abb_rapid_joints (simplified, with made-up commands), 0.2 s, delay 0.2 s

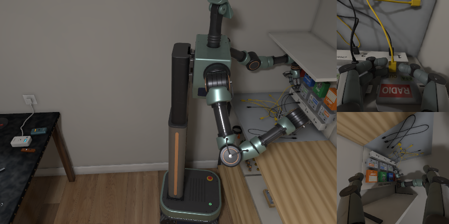R joints 11 41 122 86 -80 -127, 476 -177 286, 30 76 -58, -93 36 0, 126, tips 0 -75 146, 12 74 147, -12 74 147. L joints 53 19 42 12 -86 -95, 678 435 115, 17 4 -98, -17 99 1, 20, tips 0 20 130, 12 -17 130, -12 -18 130. Torso joints 799. Base. Camera -30 -1261 1096, -9 79 -60, 99 11 0
T_ROB_R: MoveAbsJ [10.7,40.6,121.6,85.6,-80.2,-126.9], v10, fine, tool0;
T_ROB_R: g_MoveTo 126.1;
T_ROB_R: Set_thumb [0.0,-74.9,145.6];
T_ROB_R: Set_index [11.5,73.7,146.7];
T_ROB_R: Set_middle [-11.5,73.7,146.7];
T_ROB_L: MoveAbsJ [53.3,19.2,41.7,11.9,-86.2,-94.6], v10, fine, tool0;
T_ROB_L: g_MoveTo 20.5;
T_ROB_L: Set_thumb [0.0,19.7,129.5];
T_ROB_L: Set_index [11.5,-17.5,129.9];
T_ROB_L: Set_middle [-11.5,-18.2,130.4];
Set_torso [799.0];
Set_base [0.0,0.0,0.0];

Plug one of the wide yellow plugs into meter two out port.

T_ROB_R: MoveAbsJ [10.6,40.7,121.8,85.6,-80.1,-126.8], v10, fine, tool0;
T_ROB_R: Set_index [11.5,73.6,146.8];
T_ROB_R: Set_middle [-11.5,73.6,146.8];
T_ROB_L: MoveAbsJ [49.9,20.0,48.8,13.2,-90.0,-93.5], v150, fine, tool0;
T_ROB_L: g_MoveTo 23.3;
T_ROB_L: Set_thumb [0.0,20.1,129.9];
T_ROB_L: Set_index [11.5,-19.4,130.3];
T_ROB_L: Set_middle [-11.5,-19.5,130.6];
